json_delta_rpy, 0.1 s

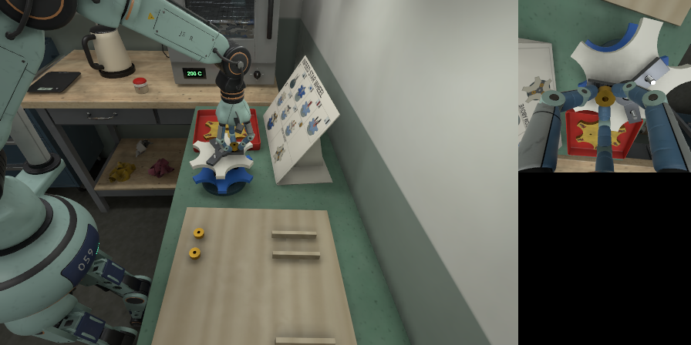R 477 270 147, 0 -1 -100, -96 27 0, 22, tips 0 -19 146, 18 9 146, -16 9 146. Base. Camera 539 -347 631, 2 72 -70, 100 0 3

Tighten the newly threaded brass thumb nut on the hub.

{"arm": {"rotation": {"roll": 0.1, "pitch": 0.0, "yaw": -12.3}, "grip": 0.05, "thumb": {"thumb_x": 0.0, "thumb_y": 2.1, "thumb_z": -1.9}, "index": {"index_x": -1.9, "index_y": -1.0, "index_z": -2.0}, "middle": {"middle_x": 2.6, "middle_y": -1.7, "middle_z": -2.3}}}
